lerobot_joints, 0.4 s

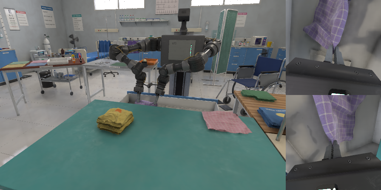R joints 84 47 -124 128 -56 -43 74, 407 -307 733, 31 -2 -95, 95 0 31, 3. L joints 76 -17 -110 88 -63 -33 102, 406 -161 732, 30 -25 -92, -95 -4 -30, 8. Torso joints 676. Base. Camera 1576 63 1277, -89 -25 -37, -27 96 0
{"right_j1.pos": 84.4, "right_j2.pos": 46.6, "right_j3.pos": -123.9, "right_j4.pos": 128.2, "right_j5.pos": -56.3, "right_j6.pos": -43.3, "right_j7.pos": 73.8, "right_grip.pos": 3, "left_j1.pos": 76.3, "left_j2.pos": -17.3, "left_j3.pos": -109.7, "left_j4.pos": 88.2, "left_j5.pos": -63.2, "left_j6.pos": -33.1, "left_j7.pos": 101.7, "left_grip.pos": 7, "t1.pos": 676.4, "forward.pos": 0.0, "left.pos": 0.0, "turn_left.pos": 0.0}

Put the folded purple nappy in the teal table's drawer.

{"right_j1.pos": 79.3, "right_j2.pos": 47.8, "right_j3.pos": -124.1, "right_j4.pos": 126.5, "right_j5.pos": -52.6, "right_j6.pos": -42.4, "right_j7.pos": 69.3, "right_grip.pos": 0, "left_j1.pos": 72.2, "left_j2.pos": -18.3, "left_j3.pos": -111.0, "left_j4.pos": 86.1, "left_j5.pos": -62.7, "left_j6.pos": -31.6, "left_j7.pos": 100.7, "left_grip.pos": 5, "t1.pos": 676.5, "forward.pos": -0.2, "left.pos": 0.0, "turn_left.pos": 0.0}
